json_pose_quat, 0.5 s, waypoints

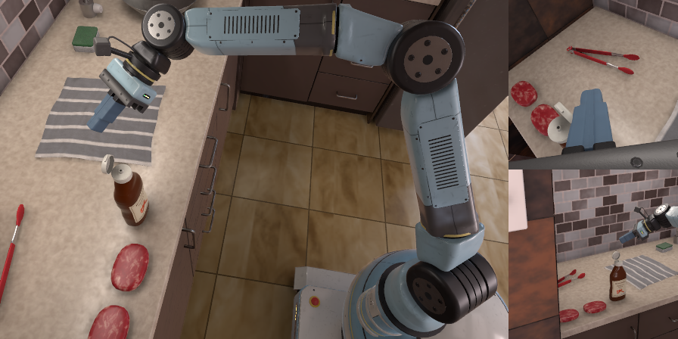R 945 -129 279, 52 64 -57, 77 -64 0, 0. Camera 645 267 837, -2 -54 -84, -98 -13 11
{"arm": {"position": [0.945, -0.129, 0.279], "rotation": [0.200, -0.801, -0.377, -0.420], "gripper": 0.000}}

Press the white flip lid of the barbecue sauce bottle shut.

{"arm": {"position": [0.950, -0.113, 0.264], "rotation": [0.196, -0.801, -0.375, -0.424]}}
